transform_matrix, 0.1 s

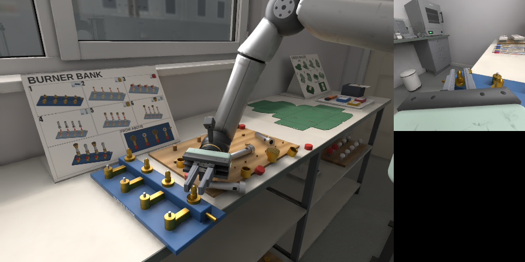R 499 -233 72, 63 77 -6, 77 -64 0, 20. Base. Camera 655 156 358, -35 -86 -36, -93 37 1
matrix: 0.038 0.772 0.635 0.499 0.052 -0.636 0.770 -0.233 0.998 0.004 -0.064 0.072; gripper: 0.020
base: 0.000 0.000 0.000

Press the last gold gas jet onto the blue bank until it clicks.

matrix: 0.042 0.770 0.636 0.499 0.058 -0.638 0.768 -0.233 0.997 0.005 -0.071 0.072; gripper: 0.024
